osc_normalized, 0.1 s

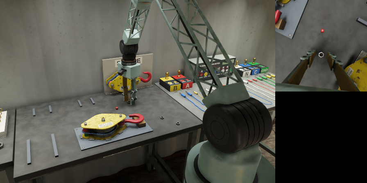R 43 -780 27, 0 0 -100, 32 -95 0, 54. Camera 520 376 694, -38 -82 -44, -91 42 1

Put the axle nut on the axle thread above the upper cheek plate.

[0.000, 0.000, 0.000, 0.000, 0.000, 0.000, 0.56]
